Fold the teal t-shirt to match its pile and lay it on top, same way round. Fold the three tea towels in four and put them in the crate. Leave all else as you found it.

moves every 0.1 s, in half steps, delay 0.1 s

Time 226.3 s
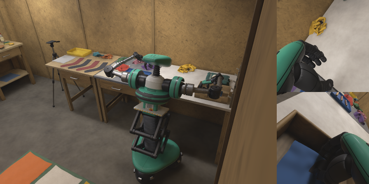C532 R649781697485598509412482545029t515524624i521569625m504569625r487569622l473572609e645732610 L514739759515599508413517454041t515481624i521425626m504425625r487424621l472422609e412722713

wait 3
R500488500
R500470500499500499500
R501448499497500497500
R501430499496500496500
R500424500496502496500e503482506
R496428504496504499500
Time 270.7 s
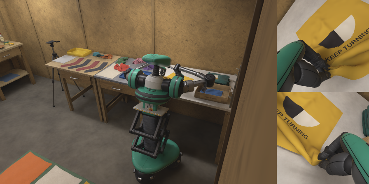C532 R584767715484598491562517577000t512547623i523549625m502548625r487547622l473549610e644725648 L551770762490598485420484443000t516464625i522448626m505449626r487453622l472451609e457750746

R466546472489498509500 L476534479490500513500
R469546472489500509500 L477534480492500511500
R474538477492500506500 L483528486494500509500
R482528484494500506500 L487520487496500507500
R489514492 L493510493
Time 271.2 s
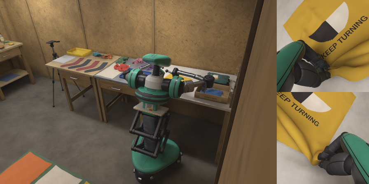C532 R576778708478596483560527575000t512547623i523549625m502548625r487547622l473549610e643730650 L546777757482596479422473444000t516464625i522448626m505449626r487453622l472451609e455752745

R496506496499500501500
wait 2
R500498500
Rt506527486i496482491r500501500l499500500 Li497519491m500510494l500499500
R500498497499498501500t505514493i498493496m502499498r499508501l498506501 L496500499t502479491i498509496m499501497r499492501l498492502
R500500494497498503500t503487501i499513501m501517501r498521502l497521502 L494502497t500505499i499487501m499487500r499481502l498479502
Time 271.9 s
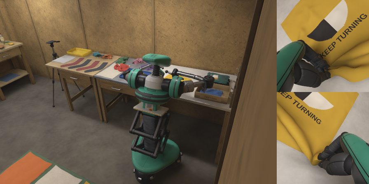C532 R576778708477596482560528575000t512548623i523550625m502548625r487547622l472549610e643730650 L545778757482596479422472444000t516464625i522448626m505449626r487453622l472451609e455752745

R499502493496496504500t503468502i499525501m501532502r499528501l500529500 L493502496t499521500i499475500m499477500r500470500l499472501
R499502493494496503500t503464502i499526500m500525501r500525499l501523499 L493502496t500527500i499475499m500473499r501478500l502476499
R499500493494496503500t502472501i498517499m501512499r502514498 L490502496t500522500i500484498m500481499r502489499l502486498
R499500493t500489499i499511499m501506498r502508498l501507499 L490502496t500509500i500492499r501493499l502493498
R499502493497498503500t500497500i500505500l501505499 L492502497m500498500
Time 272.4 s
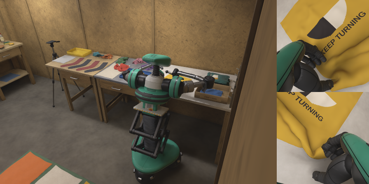C532 R575779706475594478557533576047t515514625i521576625m503576626r487578622l472579610e644730649 L543779756482596479422473444051t515487624i521422625m504420625r488424622l472420610e452752744

R499502490496496504500 L493502496t500499500
R500500492496496504500 L493502496l500499500
R499500493496496504500 L493500496
R499502493494496503500 L493500496
R499500493494496503500 L493498496
